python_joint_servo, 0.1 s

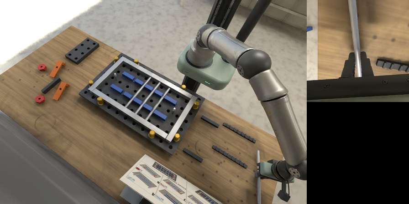R joints -36 59 23 61 -22 64 44, 493 500 31, 0 0 -100, 27 -96 0, 11. Torso joints 520. Base. Camera 838 110 807, -45 -21 -87, -52 85 7
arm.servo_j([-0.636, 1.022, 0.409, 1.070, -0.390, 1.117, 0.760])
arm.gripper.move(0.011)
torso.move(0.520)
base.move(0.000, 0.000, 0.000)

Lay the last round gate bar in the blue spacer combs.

arm.servo_j([-0.627, 0.955, 0.417, 1.066, -0.369, 1.182, 0.749])
arm.gripper.move(0.000)
